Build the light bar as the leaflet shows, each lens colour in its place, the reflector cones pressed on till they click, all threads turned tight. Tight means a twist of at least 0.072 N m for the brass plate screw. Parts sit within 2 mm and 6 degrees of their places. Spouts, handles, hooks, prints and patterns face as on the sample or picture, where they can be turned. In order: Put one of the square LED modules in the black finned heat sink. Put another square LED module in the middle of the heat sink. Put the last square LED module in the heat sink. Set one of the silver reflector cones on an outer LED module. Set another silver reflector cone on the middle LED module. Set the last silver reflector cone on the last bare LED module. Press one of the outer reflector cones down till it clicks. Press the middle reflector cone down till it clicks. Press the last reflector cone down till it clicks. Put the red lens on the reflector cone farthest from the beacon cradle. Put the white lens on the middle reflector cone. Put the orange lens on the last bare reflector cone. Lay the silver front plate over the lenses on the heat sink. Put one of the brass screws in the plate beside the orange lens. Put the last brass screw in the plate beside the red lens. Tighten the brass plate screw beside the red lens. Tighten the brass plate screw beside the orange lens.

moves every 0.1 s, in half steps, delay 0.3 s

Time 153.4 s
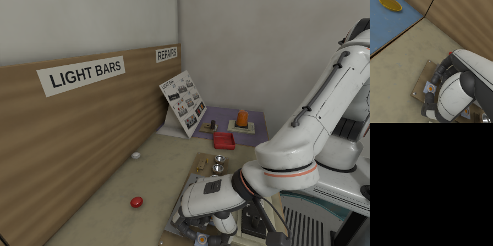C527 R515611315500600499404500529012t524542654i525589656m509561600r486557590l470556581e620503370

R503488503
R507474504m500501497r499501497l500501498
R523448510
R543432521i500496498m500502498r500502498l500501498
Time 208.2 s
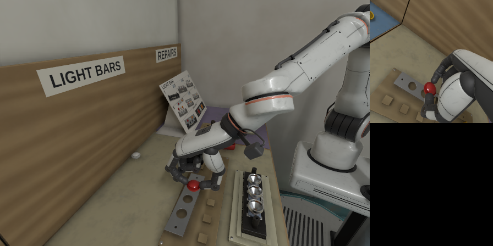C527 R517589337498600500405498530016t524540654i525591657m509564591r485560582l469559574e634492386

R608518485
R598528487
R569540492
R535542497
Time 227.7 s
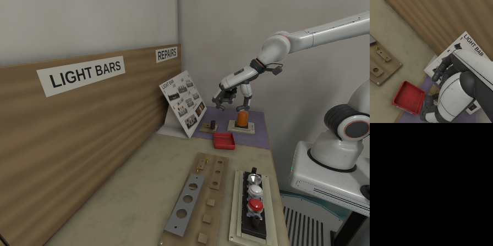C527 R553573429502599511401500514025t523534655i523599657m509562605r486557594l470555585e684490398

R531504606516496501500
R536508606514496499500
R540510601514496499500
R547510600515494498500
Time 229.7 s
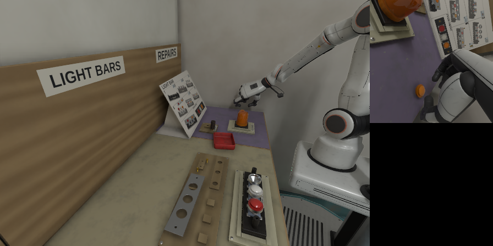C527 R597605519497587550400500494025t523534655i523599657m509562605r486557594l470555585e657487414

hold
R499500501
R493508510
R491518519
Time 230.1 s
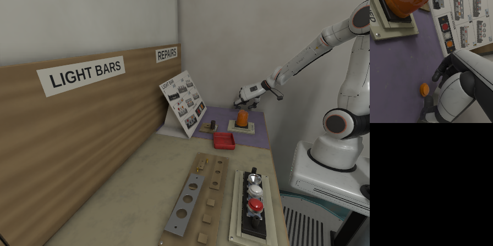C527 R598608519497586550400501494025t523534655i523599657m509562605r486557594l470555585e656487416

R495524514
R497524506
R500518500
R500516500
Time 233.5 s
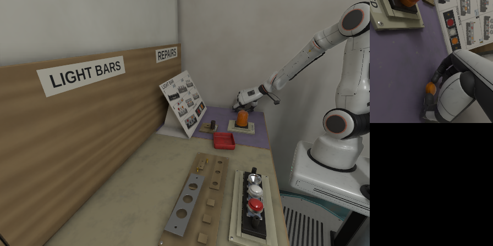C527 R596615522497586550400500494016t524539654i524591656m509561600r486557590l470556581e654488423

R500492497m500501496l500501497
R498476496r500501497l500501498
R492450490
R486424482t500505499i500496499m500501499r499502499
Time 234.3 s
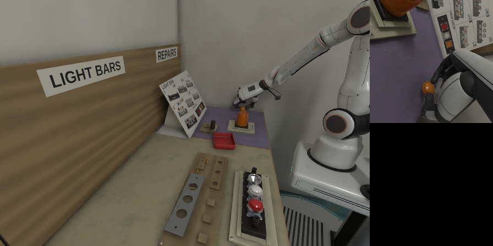C527 R594603519497586551400501494015t524540655i525590657m509563592r486560582l469558574e657486411

R435434444i500497499
R434442432500500503500t500501500
R435452422500502503500t500502501i500497501m500499514r500497512l501497510
R441466414500504503500t500504501i500497501
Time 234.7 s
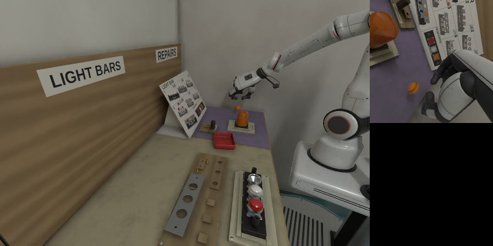C527 R584588510498586550400501494010t524544654i525587656m509563591r485560582l469558574e661486402

R446478413499504501500t500504501i500496501
R464488438t500504500i501495500
Rt500504500i501495500
R501500499497500503500t500504500i501495500
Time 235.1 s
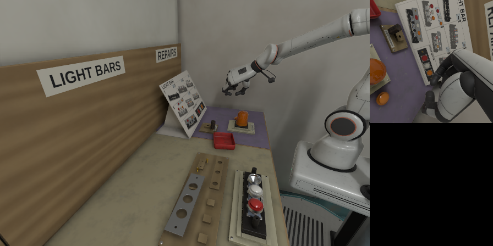C527 R570577494499586551400501496005t524546654i525584656m509561603r486557591l470555583e668487394

R501500501t500504500i500495500
Rt500504500i500495500
R504492501499502499500t500495500i499509500
R507482504496504499500t500488500i498516500
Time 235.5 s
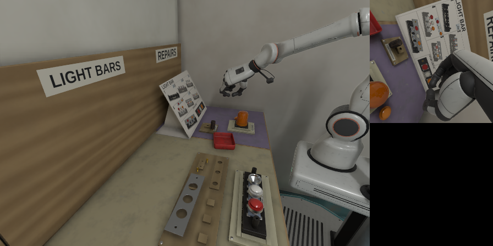C527 R566576486499586551400500497000t525552655i527578657m509562605r486557594l470555584e671487393

R515478508489506501500t499483500i497520499
R528488514477512501500t499486501i498514499
R534502520469518501500i499508500
R538516521468518503500t500497499
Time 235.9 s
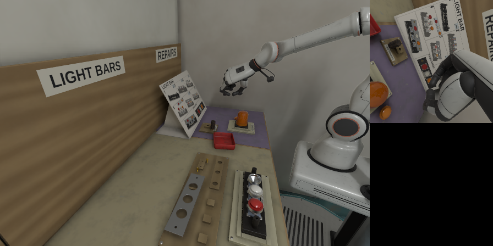C527 R567574487500587549400500499008t525545655i525588657m509562605r486557594l470555584e671487392

R539528522468518503500t500499499
R541540521469520504500
R538558521470518503500
R538578518472516504500
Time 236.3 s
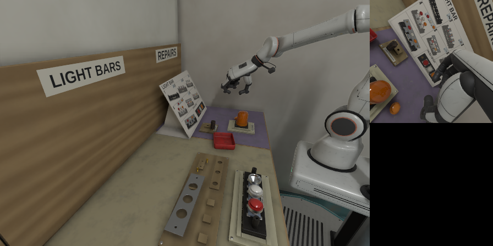C527 R573575489503595531400500509024t524535655i524599656m509562605r486557594l470555584e667487394

R532594515478514504500
R523602510486510504500
R514592505493506502500
R507568501
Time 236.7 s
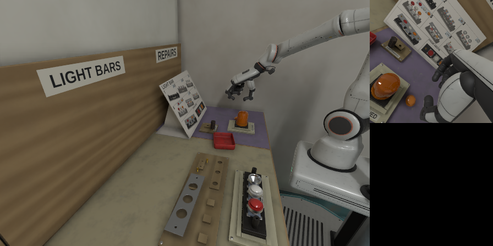C527 R581587492502600508403500523025t524534655i523599657m509562605r486557594l470555584e661486402

R503542500501502499500
hold
R501502499
hold
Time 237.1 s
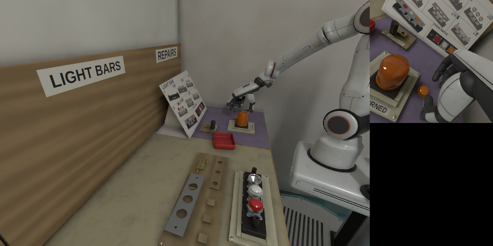C527 R584606493500600499404500527025t524534655i523599657m509562605r486557594l470555584e656487412

hold
R493514502
R487530502
R490534502
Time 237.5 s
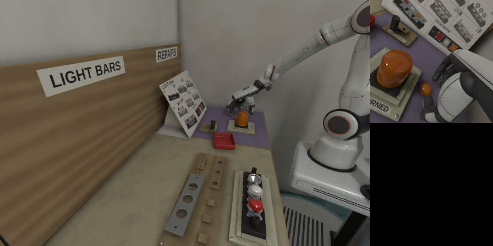C527 R585609493500600500404500528025t524534655i523599657m509562605r486557594l470555584e655487413

R497524500
R501512499501500501500
hold
hold
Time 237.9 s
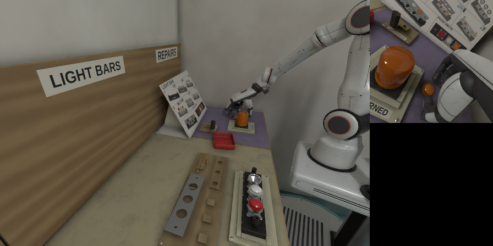C527 R582614494501600500404501528025t524534655i523599657m509562605r486557594l470555584e653487418

Rt500504500i500497500
Rt501507500i501495500
Ri501495500
Rt500503500i500495500
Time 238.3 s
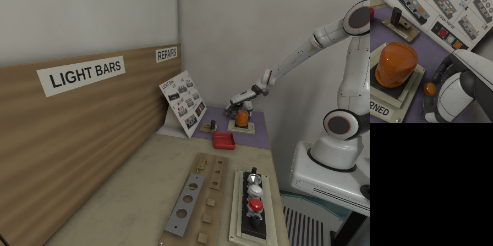C527 R582615493500600500404500528025t524534655i523599657m509562605r486557594l470555584e653487418

Ri501495500
Rt499496500i500499500
Rt500499499i500498499m500500498r500500499l501500499
Rt500502498i500498498m500499495r500500496l501501496
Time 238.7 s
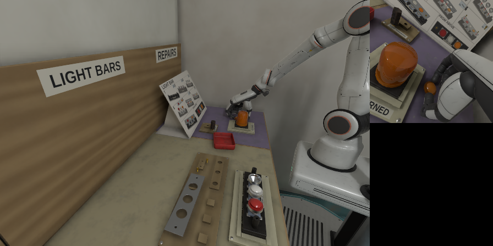C527 R582615493500600500404500528016t524540655i524593657m509562605r486557594l470555584e653487418

Rt501505499i501495498
Rm500500495r500500496l501501496
Rm500500495r500500496l501501497
Rr500501496l501501497
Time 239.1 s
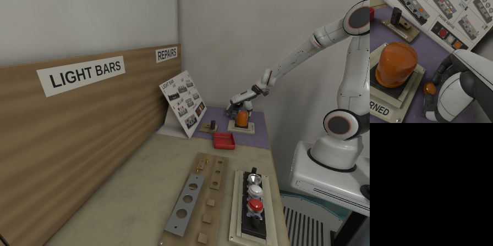C527 R582615493500600500404500528016t524539654i525591656m509562602r486557591l470556582e653487418

Rm500500496r500501496l500501497
R500498500m500500496r500501496l500501497
R500486500
R497468500i500497499m500501498r500501497l500501498
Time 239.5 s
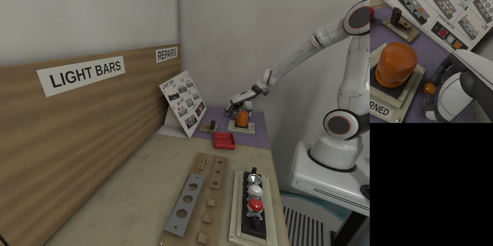C527 R582615493500600500404500528015t524539655i525591656m509561597r486557587l470557578e653487418

R489442503
R476424508r499502499
R467412510499500501500
R461412510
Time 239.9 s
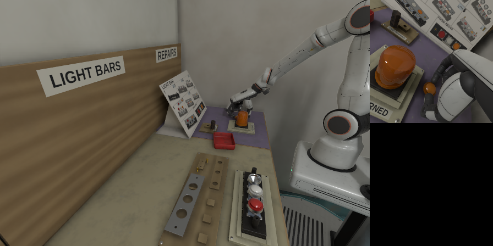C527 R582612493500600500404500528016t524539655i525591656m509562593r486558583l469558575e654487416

R456410506
R452412494500498500500
R448422471
R447434449
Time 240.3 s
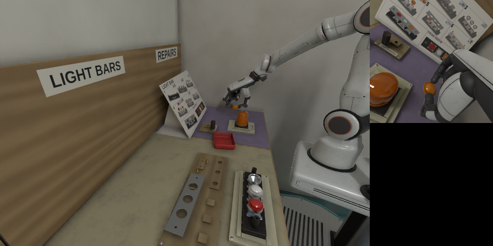C527 R576595495500600500404500528016t524539655i525591656m509563592r485560582l469559574e656486411

R450454425
R455476410500500503500
R461488403
R466494401
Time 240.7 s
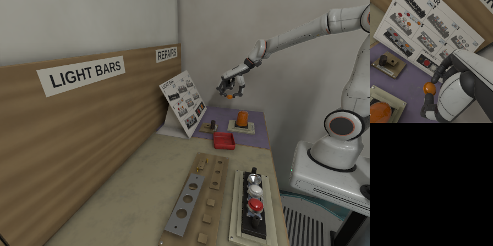C527 R565578490501600500404501528016t524539655i525591656m509563592r485560582l469559574e657486407

R470498400
R475500399
R481500396
R485504395
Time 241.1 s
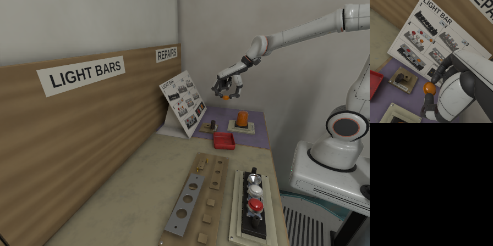C527 R555575467500600501404500528016t524539655i525591656m509563592r485560582l469559574e667486398

R491508394
R496510394
R501510395
R503512395
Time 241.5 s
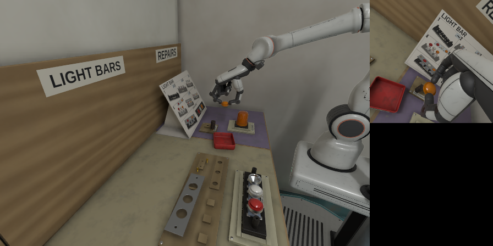C527 R551576445500600502404499528016t524539655i525591656m509563592r485560582l469559574e676488396

R503512392
R503514395
R506516395496500499500
R508518396
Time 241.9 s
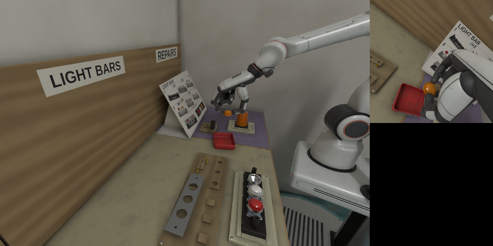C527 R551578425499600503404499529016t524539655i525591656m509563592r485560582l469559574e682489398

R511520396496498499500
R513524396
R515526400
R518526400
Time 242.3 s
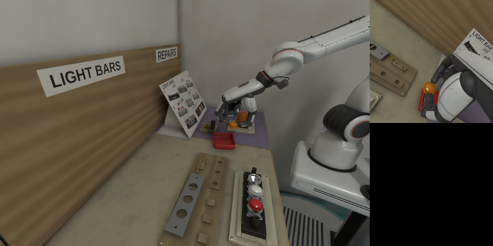C527 R552581403499600503404498529016t524539655i525591656m509563592r485560582l469559574e685490405

R521528400497500497500
R521530403
R521536406
R520540416
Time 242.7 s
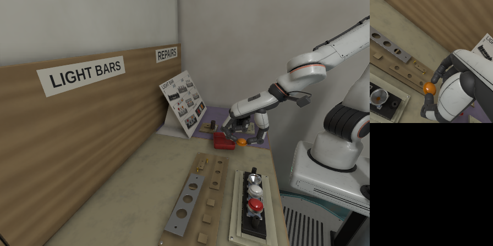C527 R556587378498600503404498529016t524539655i525591656m509563592r485560582l469559574e677488412

R513544447497500497500
R506542478
R503526497
R501510501
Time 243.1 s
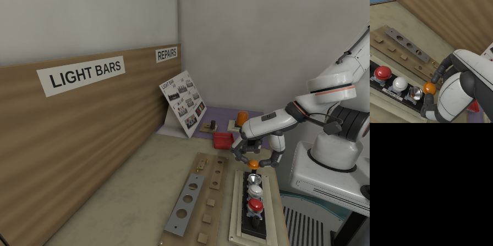C527 R559593360498600503404498529016t524539655i525591656m509563592r485560582l469559574e669487410

hold
hold
hold
hold
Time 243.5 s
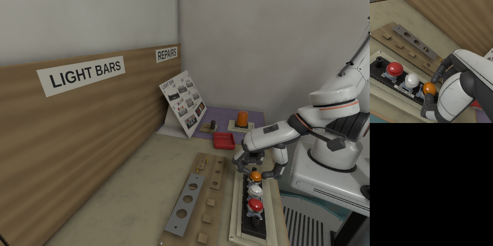C527 R560599357499600502404499529016t524539655i525591656m509563592r485560582l469559574e665486407

R502498504
R500498506
hold
hold
R501498501
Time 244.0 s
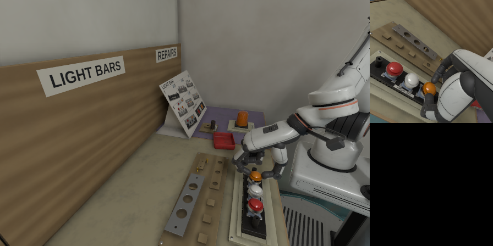C527 R560599357499600501404499529016t524539655i525591656m509563592r485560582l469559574e665486407

hold
R501500501
R501502501
R501504501
R501506501
R500508503
R500508503
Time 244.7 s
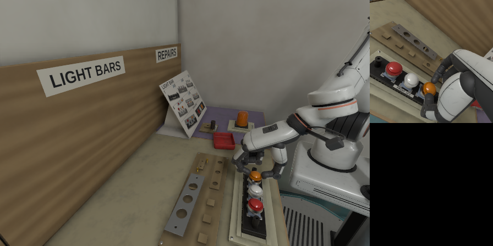C527 R560599357499600501404499529016t524539655i525591656m509563592r485560582l469559574e665486407

hold
R501502501
R501500501
hold
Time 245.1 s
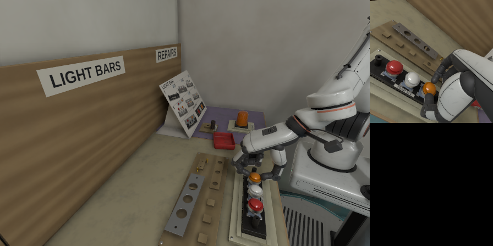C527 R560601357500600501404499529016t524539655i525591656m509563592r485560582l469559574e664486406

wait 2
Rt499503499i500498500
Rt500501500i500499500
Rt500499500i500501500
Rt500498500
Rt500497500i500503500
